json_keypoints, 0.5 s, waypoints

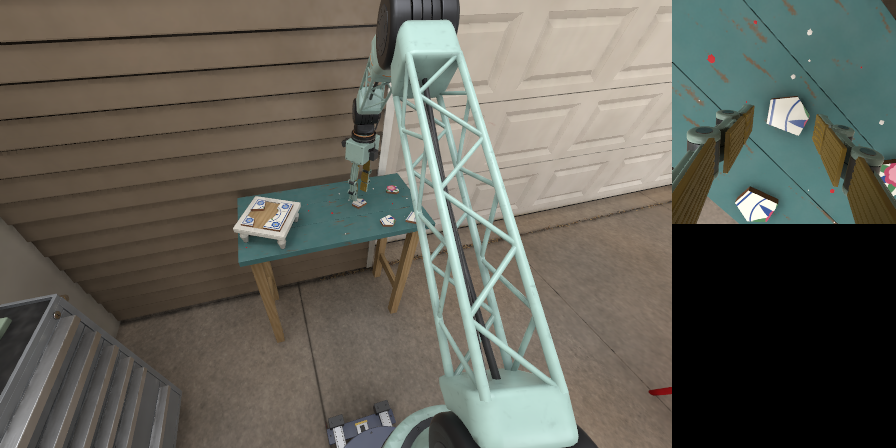R 959 -150 79, -1 2 -100, 64 -77 -2, 73. Camera 60 188 800, 70 -18 -69, -26 -97 0
{"arm": {"points": [960.0, -152.0, 199.4, 929.2, -114.1, 80.4, 988.2, -185.6, 78.5]}}

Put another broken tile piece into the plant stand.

{"arm": {"points": [960.5, -155.3, 183.8, 932.9, -118.7, 63.6, 988.7, -192.7, 64.0]}}
